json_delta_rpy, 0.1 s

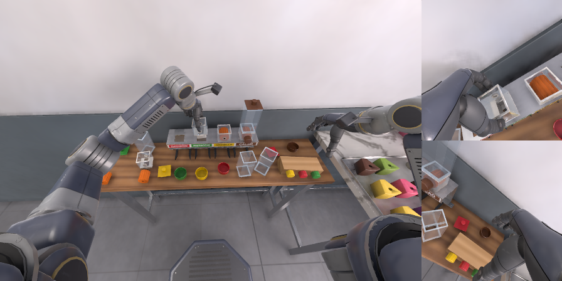R 420 -389 1044, 0 0 -100, 100 0 0, 96, tips 15 -12 123, 21 106 124, 4 106 125, -13 107 122, -28 104 102. L 562 23 1010, -13 -12 -98, -99 2 13, 51, tips 15 -12 124, 23 -78 125, 6 -78 125, -10 -42 56, -22 -42 51. Base. Camera 112 -6 1419, 65 -3 -76, -4 -100 0

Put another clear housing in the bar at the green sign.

{"right": {"position": {"x": -0.1, "y": 0.4, "z": 0.2}}, "left": {"position": {"x": 0.0, "y": 0.4, "z": -1.4}, "grip": 0.38}}
